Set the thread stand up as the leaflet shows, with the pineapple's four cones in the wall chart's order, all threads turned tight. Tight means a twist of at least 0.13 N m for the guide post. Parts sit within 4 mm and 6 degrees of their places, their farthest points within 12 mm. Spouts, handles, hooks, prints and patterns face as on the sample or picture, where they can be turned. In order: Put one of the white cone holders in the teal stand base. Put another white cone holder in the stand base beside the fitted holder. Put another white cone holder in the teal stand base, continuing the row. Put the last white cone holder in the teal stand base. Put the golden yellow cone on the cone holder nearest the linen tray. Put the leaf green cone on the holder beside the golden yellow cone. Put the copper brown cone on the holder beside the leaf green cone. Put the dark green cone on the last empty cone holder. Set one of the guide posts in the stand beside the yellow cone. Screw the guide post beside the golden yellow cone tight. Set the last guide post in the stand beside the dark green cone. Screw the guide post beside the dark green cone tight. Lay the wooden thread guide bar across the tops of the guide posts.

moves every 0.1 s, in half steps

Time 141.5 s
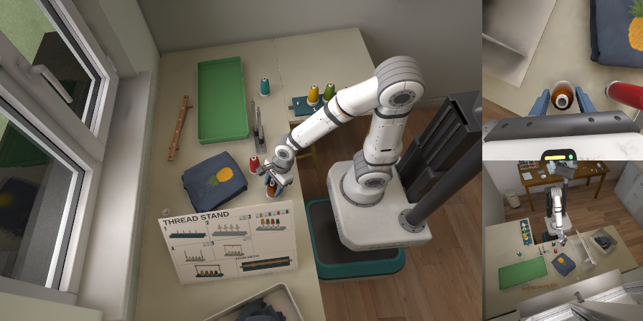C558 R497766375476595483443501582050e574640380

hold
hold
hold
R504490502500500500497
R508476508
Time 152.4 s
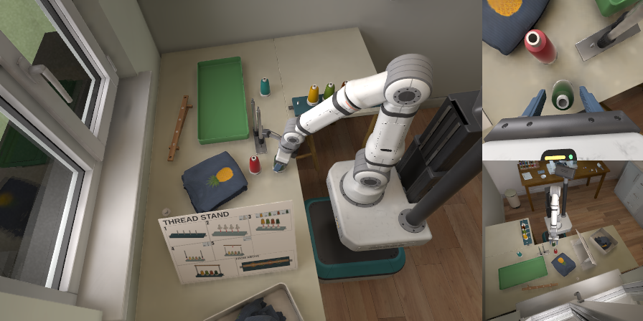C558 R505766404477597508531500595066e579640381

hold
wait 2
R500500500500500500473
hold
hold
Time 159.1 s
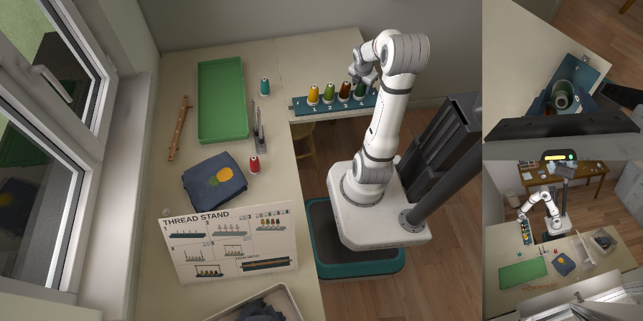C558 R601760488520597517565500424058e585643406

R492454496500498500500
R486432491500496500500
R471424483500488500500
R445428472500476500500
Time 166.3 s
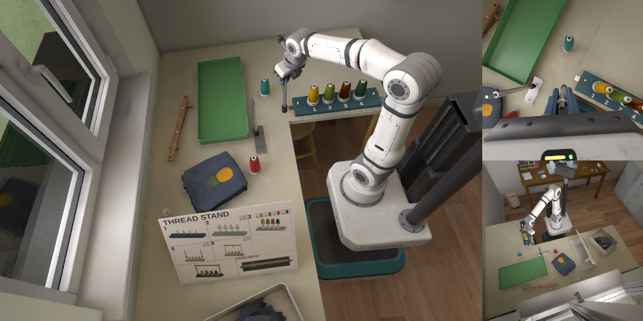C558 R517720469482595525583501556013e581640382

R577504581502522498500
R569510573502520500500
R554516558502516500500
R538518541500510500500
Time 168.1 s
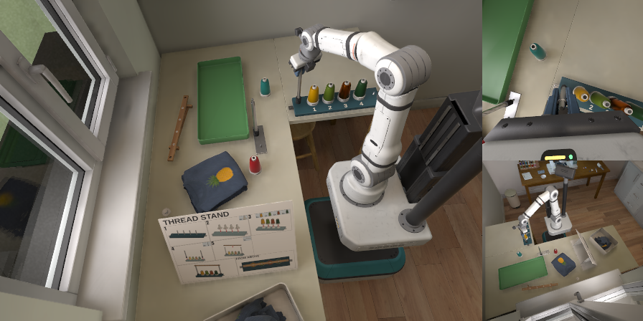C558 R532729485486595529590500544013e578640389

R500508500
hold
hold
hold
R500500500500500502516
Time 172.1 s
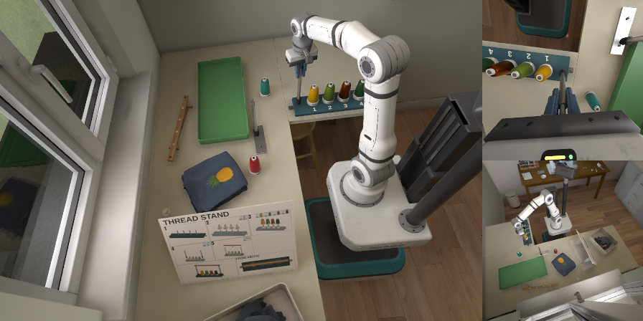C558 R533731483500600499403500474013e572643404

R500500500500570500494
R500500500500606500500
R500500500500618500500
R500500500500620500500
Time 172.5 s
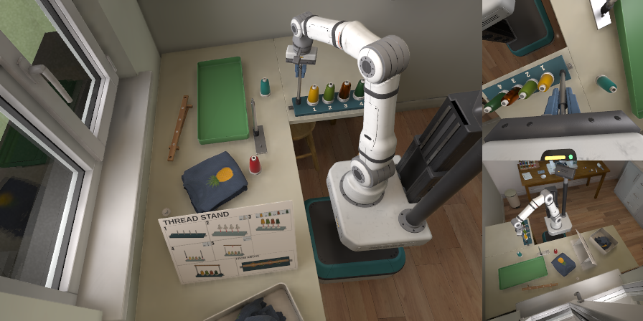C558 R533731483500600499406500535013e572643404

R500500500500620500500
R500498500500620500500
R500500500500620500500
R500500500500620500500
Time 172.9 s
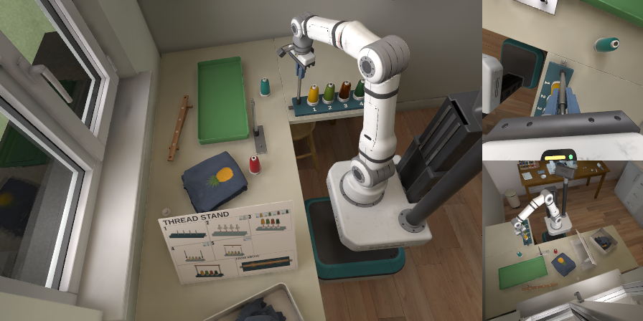C558 R533731483500600499454501589013e572643404

R500500500500620500500
R500500500500618500500
R500500500500618500500
R500500500500620500500
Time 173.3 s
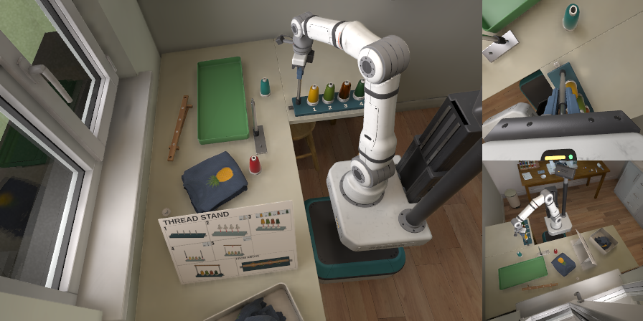C558 R533731483500600499544501590013e572643404

R500500500500620500500
R500500500500620500500
R500500500500620500500
R500498500500620500500
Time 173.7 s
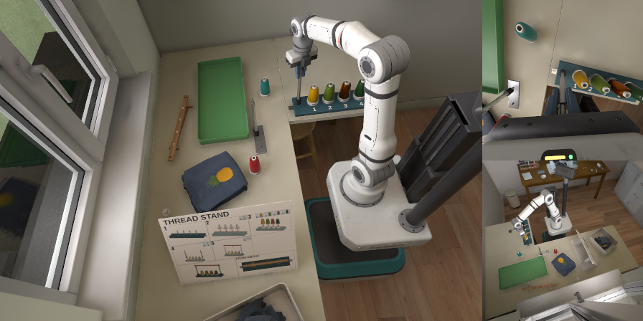C558 R533731483500600499596500527013e572643404

R500498500500620500500
R500500500500620500500
R500500500500620500500
R500500500500620500500
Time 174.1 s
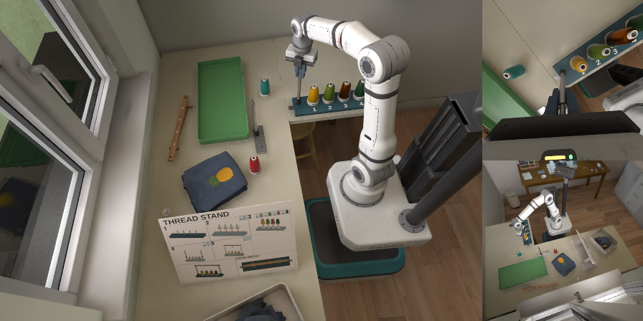C558 R533731483500600500585500447013e572643404

R500500500500620500500
R500500500500620500500
R500500500500620500500
R500500500500620500500
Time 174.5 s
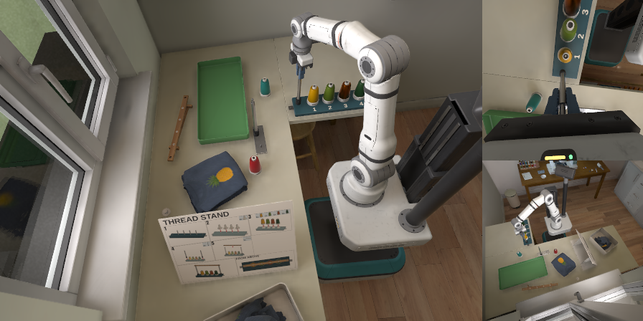C558 R533731483500600499517499402013e572643404

R500498500500620500500
R500498500500620500500
R500498500500620500500
R500498500500594500500
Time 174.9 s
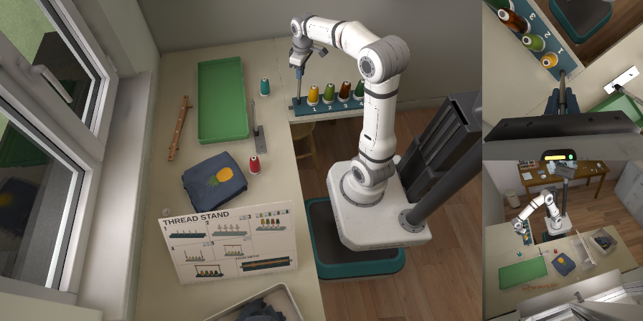C558 R533731483500600499438500421013e572644404

R500498500500550500500
hold
hold
hold
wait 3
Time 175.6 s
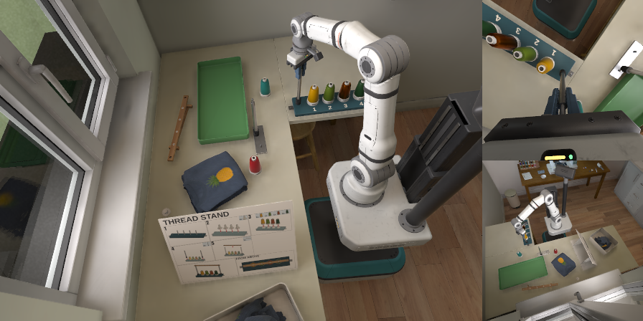C558 R533731483500600499423500437013e572644404

hold
R500496500500500500510
hold
hold
hold
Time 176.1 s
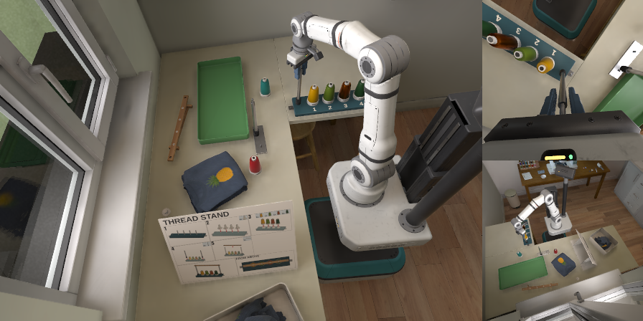C558 R533730483500600499423500437023e572643404

hold
hold
R500500500500474500500
R500500500500426500500
R500500500500388500500
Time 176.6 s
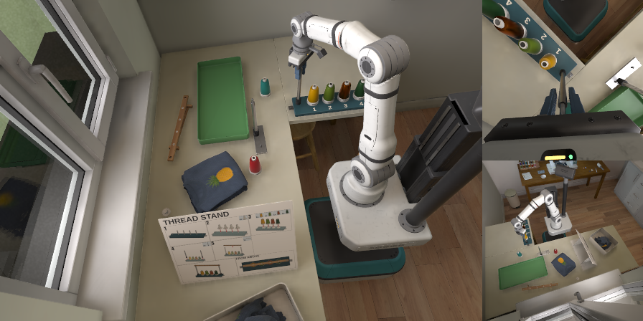C558 R533731483500600499447500415023e572643404

R500500498500372500500
R500500500500370500500
R500500500500370500500
R500500500500372500500
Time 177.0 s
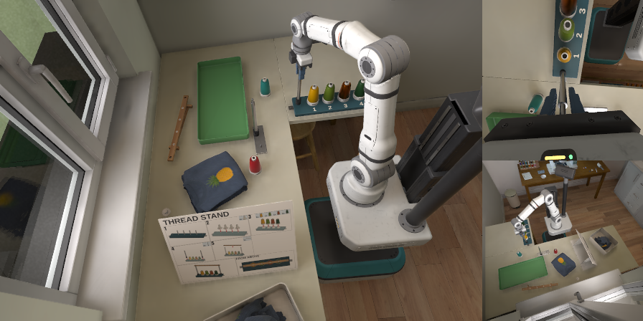C558 R533731483500600500534500406023e572643404

R500500500500372500500
R500500500500372500500
R500500500500372500500
R500500500500370500500
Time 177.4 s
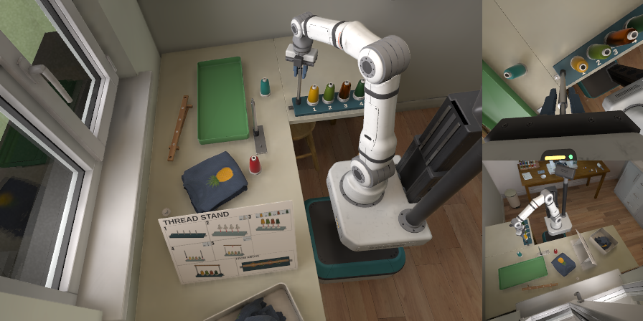C558 R533731483500600500594500467023e572643403

R500500500500370500500
R500500500500372498500
R500500500500372498500
R500500500500372500500
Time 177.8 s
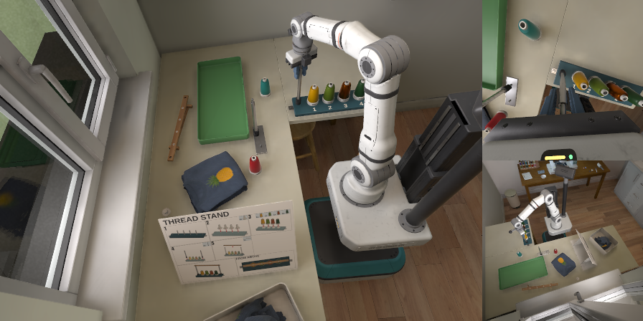C558 R533731483500600500584500554023e572643403

R500500500500370500500
R502500500500370500500
R500498500500370500500
R500498500500372500500
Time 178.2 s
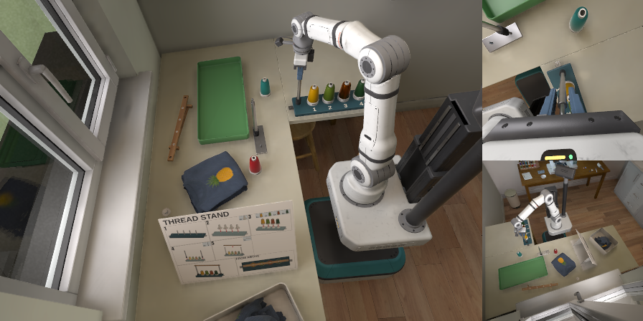C558 R533731483500600499510501599023e572643404

R500500500500372500500
R500500500500372500500
R500500500500372500500
R500500500502370500500
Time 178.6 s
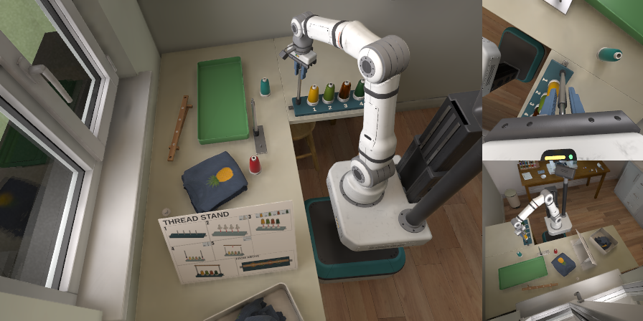C558 R533731483500600499429501570023e572643404

R500500500502370500500
R500500500500372500500
R500500500500372500500
R500500500500398500500
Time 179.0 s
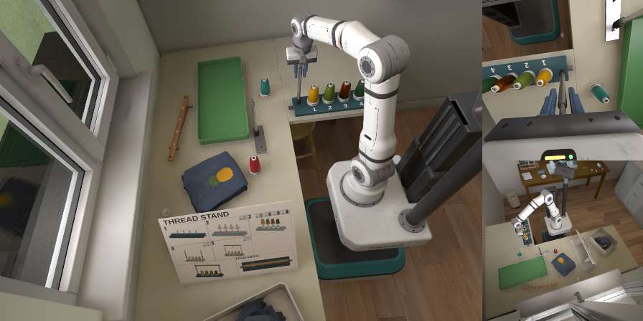C558 R533731483500600499401500489023e572643404

R500498500500446500500
R500498500500484500500
R500500500
hold
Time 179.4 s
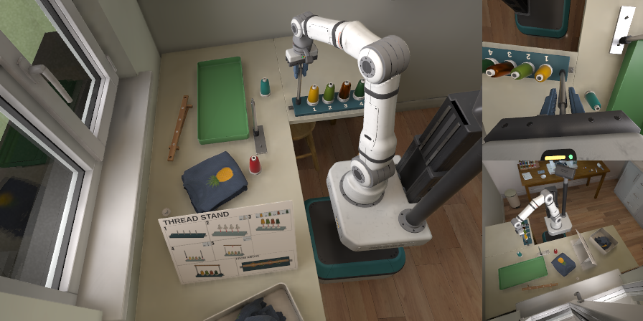C558 R533731483500600499403500475023e572643404

hold
hold
hold
R500502500
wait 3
R500500500500500500485
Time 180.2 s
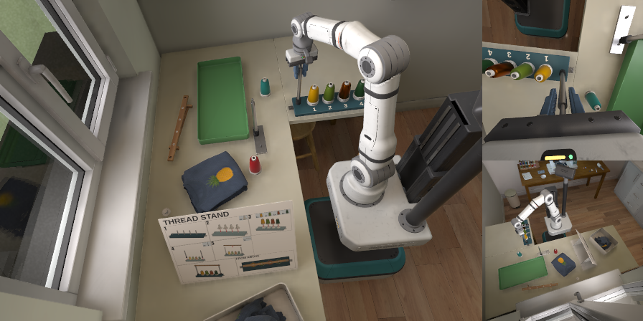C558 R533731483500600499403500475023e572643404

hold
hold
hold
hold
hold
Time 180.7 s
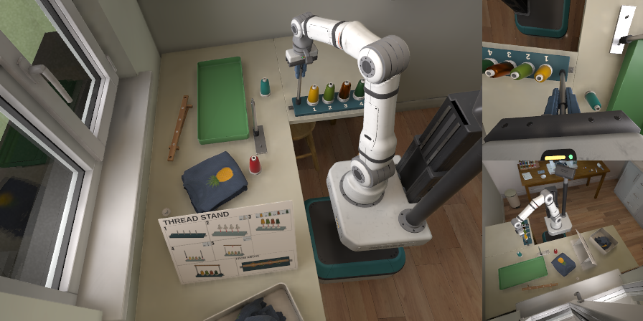C558 R533731483500600499403500475013e572643404

R500498500500508500494
R500498500500546500500
R500500500500588500500
R500500500500614500500
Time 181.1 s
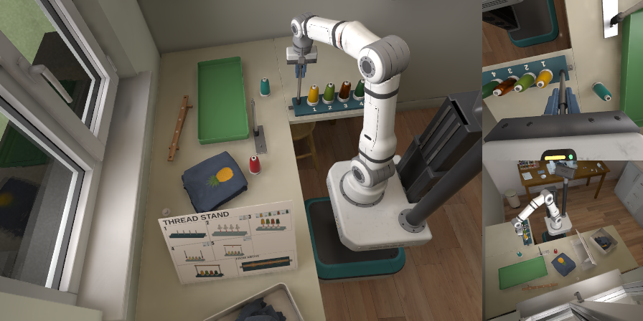C558 R533731483500600499401500515013e572643404

R500500500500620500500
R500500500500620500500
R500498500500620500500
R500498500500620500500
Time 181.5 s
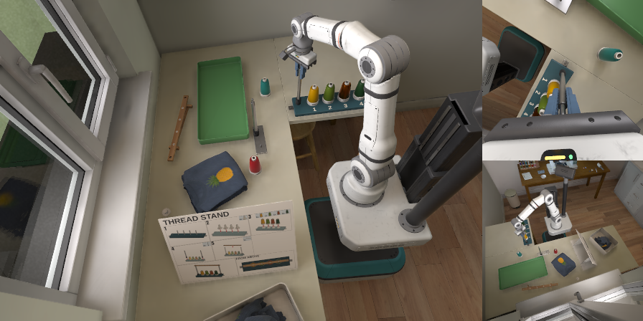C558 R533731483500600500445500584013e572643404

R500500500500620500500
R500500500500620500500
R500500500500620500500
R500500500500618500500
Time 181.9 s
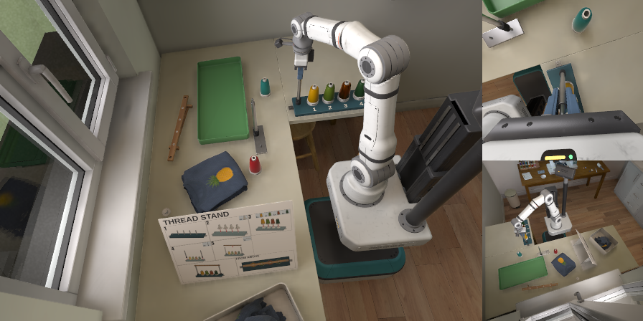C558 R533731483500600500526500597013e572643404

R500500500500618500500
R500500500500620500500
R500500500500620500500
R500500500500620500500
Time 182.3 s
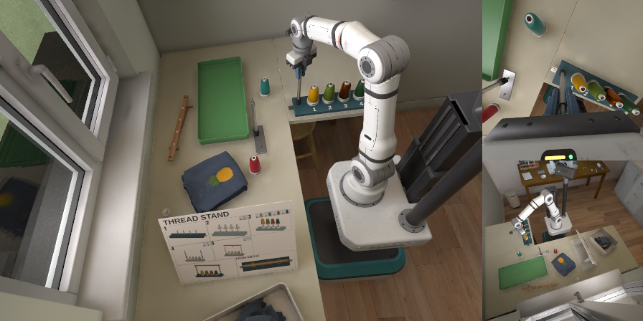C558 R533731483500600499589500546013e572643404

R500498500500620500500
R500498500500620500500
R500498500500620500500
R500500500500620500500
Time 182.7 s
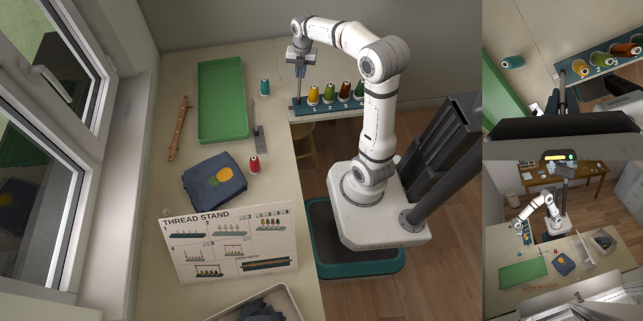C558 R533731483500600499594500465013e572644404

R500500500500620500500
R500500500500620500500
R500500500500620500500
R500500500500620500500
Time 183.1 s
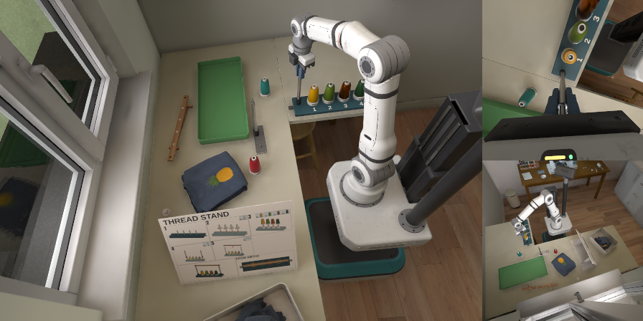C558 R533731483500600499537499407013e572644404

R500500500500620500500
R500500500500620500500
R500498500500620500500
R500498500500620500500
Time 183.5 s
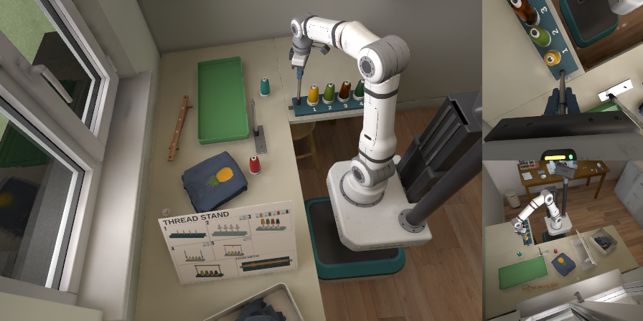C558 R533731483500600499455499411013e572644404

R500498500500612500500
R500498500500572500500
R500498500500530500500
hold
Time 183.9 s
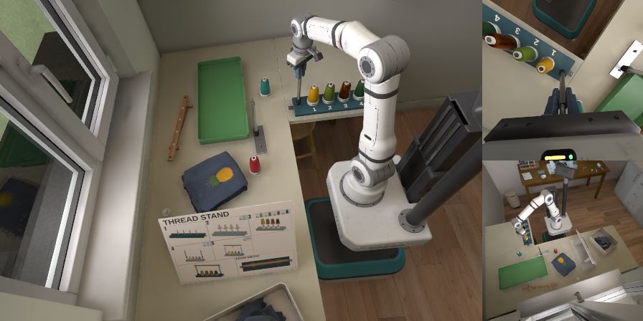C558 R533731483500600499422499437013e572644404

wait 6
R500496500500500500510
hold
hold
hold
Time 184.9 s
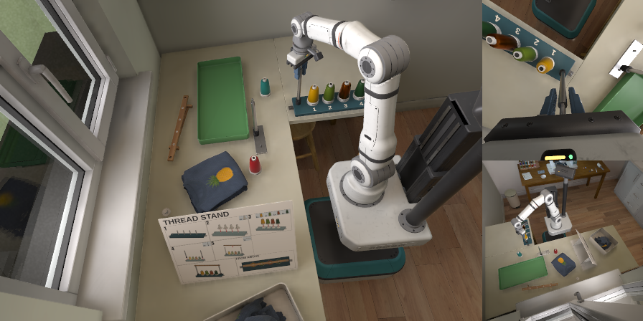C558 R533731483500600499422500437023e572643404

hold
hold
R500502498500474500500
R500502500500426500500
R500500500500388500500
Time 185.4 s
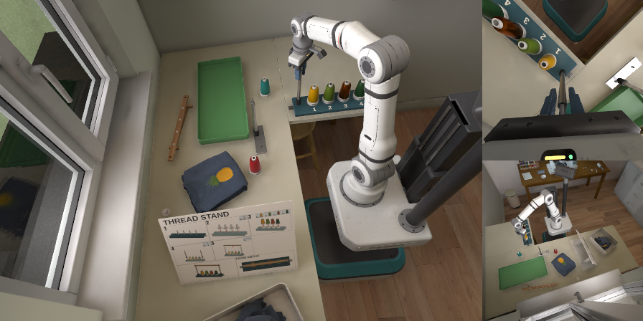C558 R533731483500600499446499416023e572643404

R500498500500372500500
R500498500500370500500
R500500500500372500500
R500500500500372500500
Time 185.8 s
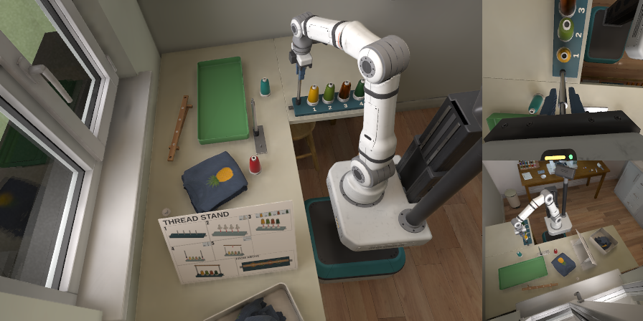C558 R533731483500600499532499405023e572643404

R500500500500372500500
R500500500500370500500
R500500500500370500500
R500500500500372500500
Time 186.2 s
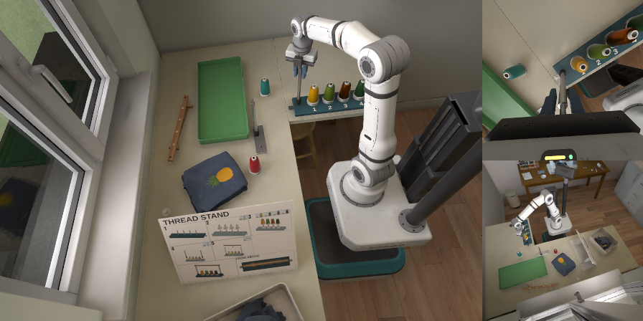C558 R533731483500600499594500467023e572643404

R500500500500372500500
R500500500500372500500
R500500500500370500500
R500500500500370500500
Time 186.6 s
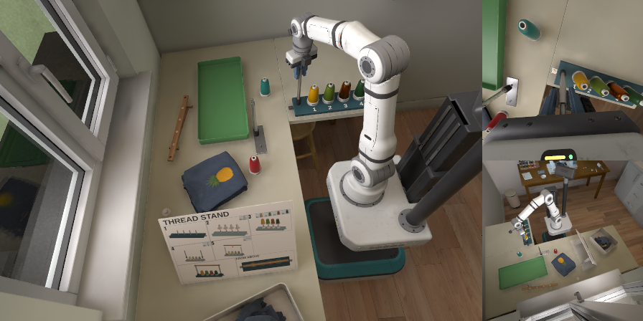C558 R533731483500600499585501553023e572643404

R500500500500372500500
R500500500500372500500
R500498500502372500500
R500498500502370500500
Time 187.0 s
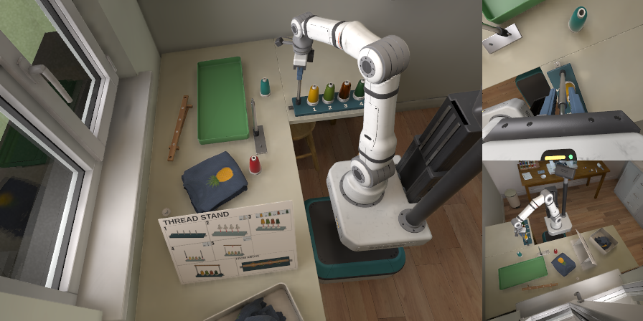C558 R533731483500600500512500599023e572643404

R500500500500370500500
R500500500500370498500
R500500500500372498500
R500498498500372500500
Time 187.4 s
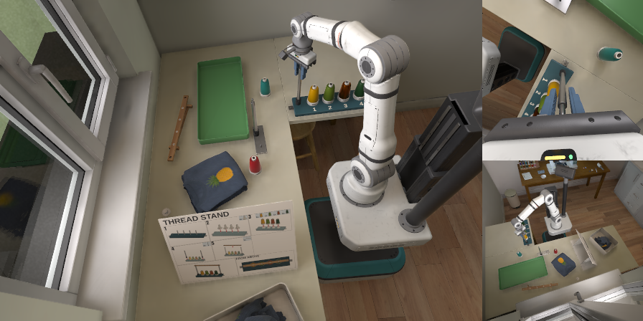C558 R533731483500600499429501571023e572643404

R500500500500372500500
R502500500500372500500
R500500500500370500500
R500500500500398500500
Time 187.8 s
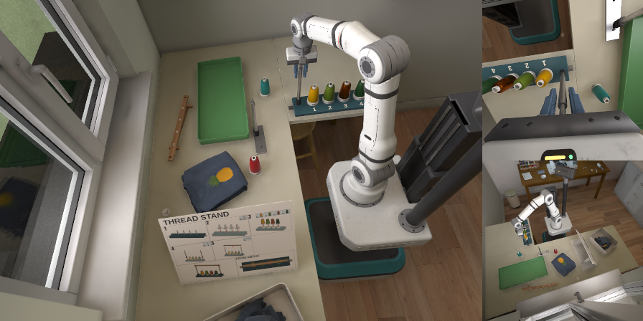C558 R533731483500600499401500489023e572643404

R500500500500446500500
hold
hold
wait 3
R500502500
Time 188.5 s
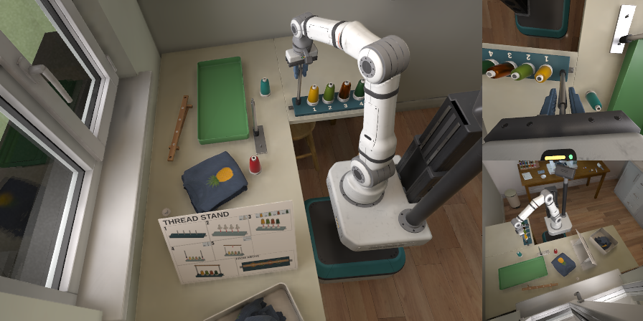C558 R533731483500600499403500476023e572643404

hold
hold
hold
R500498500500500500485
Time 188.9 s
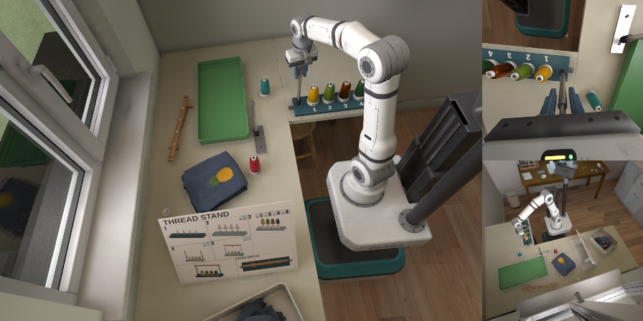C558 R533731483500600499403500476023e572643404

hold
hold
R500500500
R500500500500506500500
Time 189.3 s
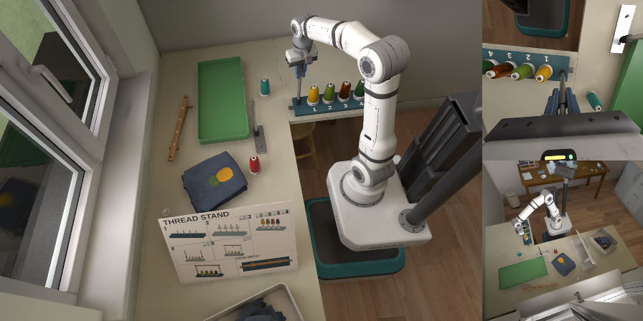C558 R533731483500600499403500477013e572643404

R500500500500546500494
R500500500500588500500
R500500500500614500500
R500500500500618500500
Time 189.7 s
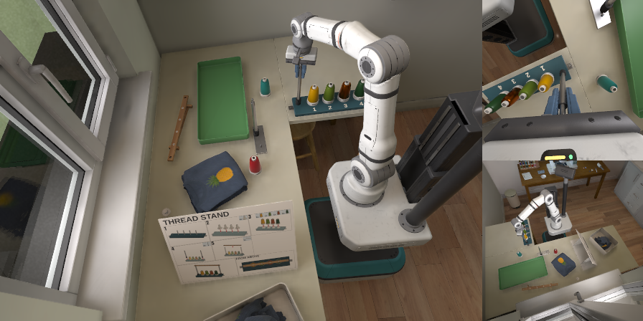C558 R533731483500600499407500536013e572643404

R500500500500620500500
R500500500500620500500
R500500500500620500500
R500500500500620500500
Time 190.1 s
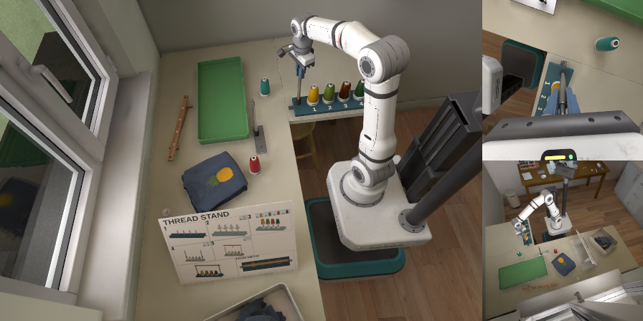C558 R533731483500600499464501593013e572643404

R500500500500620500500
R500500500500620500500
R500500500500620500500
R500500500500620500500
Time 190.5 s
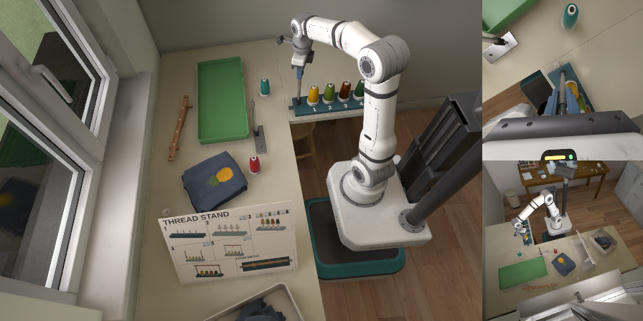C558 R533731483500600499546501589013e572644404

R500500500500620500500
R500500500500620500500
R500500500500620500500
R500500500500620500500
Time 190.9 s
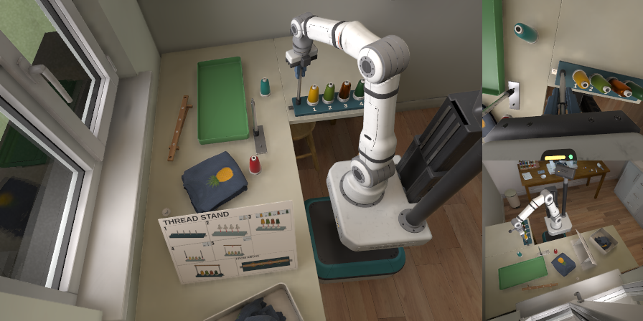C558 R533731483500600499597500526013e572644404

R500500500500620500500
R500500500500620500500
R500500500500620500500
R500500500500620500500
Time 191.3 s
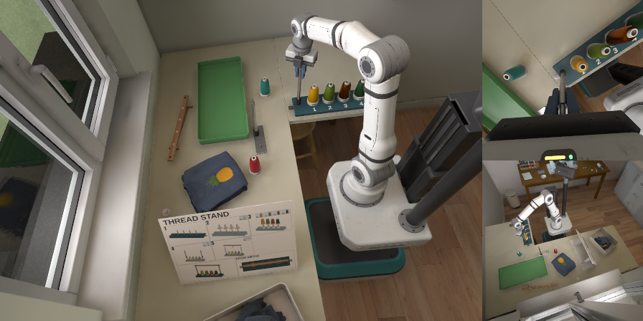C558 R533731483500600499584500445013e572643404

R500500500500620500500
R500500500500618500500
R500500500500618500500
R500500500500620500500
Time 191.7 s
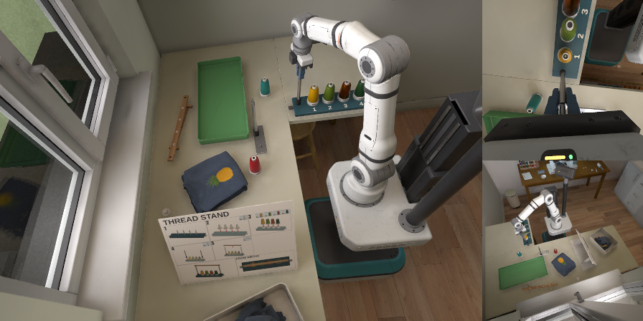C558 R533731483500600499516499401013e572643404

R500500500500620500500
R500500500500620500500
R500500500500620500500
R500500500500612500500
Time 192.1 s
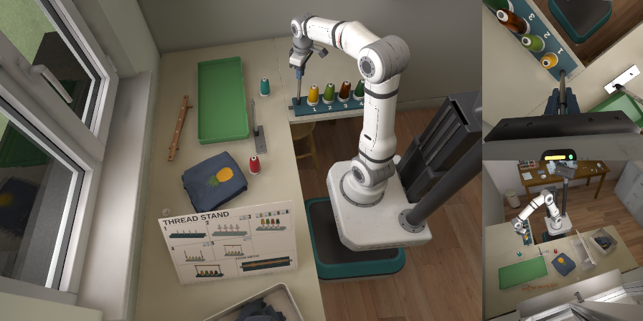C558 R533731483500600499438500422013e572643404

R500500500500574500500
hold
R500500500500506500500
hold
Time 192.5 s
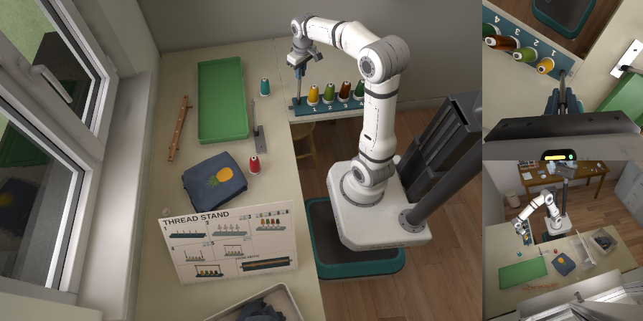C558 R533731483500600499421500438013e572643404

hold
R500500500500500500510
hold
hold
